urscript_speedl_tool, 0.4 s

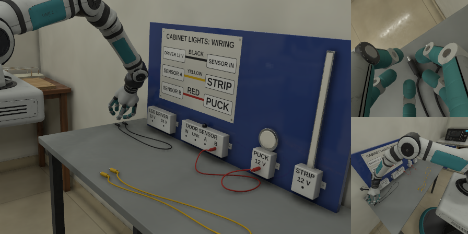R -227 440 1495, -35 84 41, 54 54 -64, 36, tips 0 -26 147, 25 -8 146, 15 21 146, -15 21 147, -25 -8 147. Base. Camera 1301, 2 29 96, 100 -5 0

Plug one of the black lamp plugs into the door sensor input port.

speedl(in_tool([-0.012, 0.015, 0.035, 0.00, 0.01, 0.00]), a=5)
rq_move(192)
set_thumb([0.000, -0.003, -0.002])
set_index([0.003, 0.000, 0.000])
set_middle([0.002, 0.002, 0.000])
set_ring([-0.002, 0.006, 0.001])
set_little([-0.003, 0.000, 0.000])
set_base([0.000, 0.000, 0.000])
